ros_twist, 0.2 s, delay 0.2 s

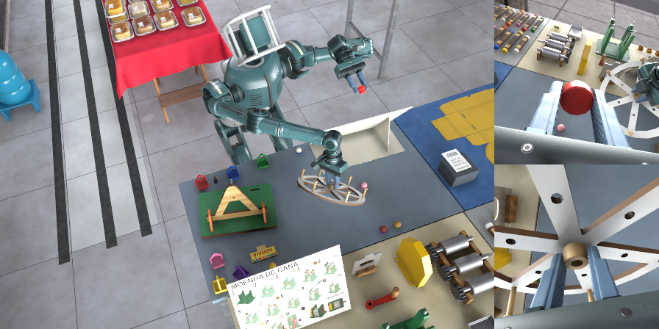R 657 -68 254, 25 -13 -96, -95 -21 -22, 26. L 486 205 479, 89 -16 -42, -18 -98 0, 32. Base. Camera 1308 -770 1631, -54 28 -79, 56 82 -9

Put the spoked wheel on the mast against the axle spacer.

right_twist: {linear: {x: -0.002, y: 0.001, z: 0.003}, angular: {x: -0.03, y: -0.02, z: -0.01}}
right_gripper: {position: 0.000}
left_twist: {linear: {x: 0.000, y: 0.000, z: 0.000}, angular: {x: 0.00, y: 0.00, z: 0.00}}
left_gripper: {position: 0.000}
cmd_vel: {linear: {x: 0.000, y: 0.000}, angular: {z: 0.00}}
